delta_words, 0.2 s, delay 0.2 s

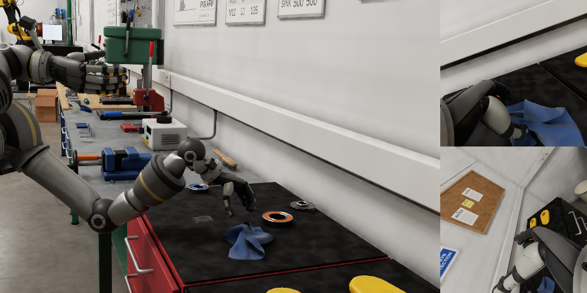R -214 59 967, 82 -14 56, 57 31 -76, 81, tips 13 -10 103, 18 89 104, 3 90 105, -11 90 102, -24 88 86. L 76 437 1186, 27 92 -29, -86 9 -50, 48, tips 13 -9 104, 18 -69 106, 3 -70 105, -10 -71 102, -23 -72 91. Camera 525, 1 22 98, 100 -4 0

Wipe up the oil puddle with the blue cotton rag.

L right 17 down 44 near 21 close 2t500498500i500502500m500502500r500502500l500503500
